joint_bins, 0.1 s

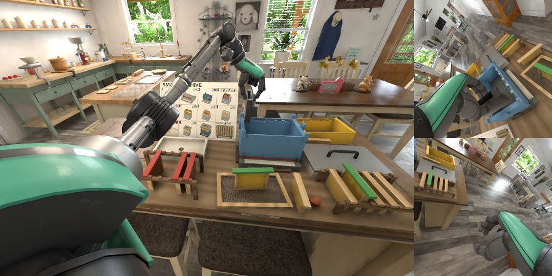R joints 29 76 19 116 81 -104 21, 382 -405 1270, -1 0 -100, 100 0 -1, 28, tips 15 26 124, 24 68 126, 6 68 125, -10 40 66, -21 39 60. L joints 82 44 -37 56 78 -91 -51, 612 369 1207, 13 10 -99, -60 80 0, 16, tips 15 -32 124, 24 -62 125, 7 -63 125, -10 -42 56, -22 -42 51. Torso joints 343. Base. Head 45 32. Camera 82 62 1420, 58 59 -55, 70 -71 -3

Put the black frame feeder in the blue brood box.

128 128 128 128 128 128 128 75 128 128 128 128 128 128 128 128 128 128 128 128 128 128 128 125 127 128 128 127 131 128 3 128 128 128 128 128 128 128 128 128 128 128 128 128 128 128 128 128 128 128 128 128
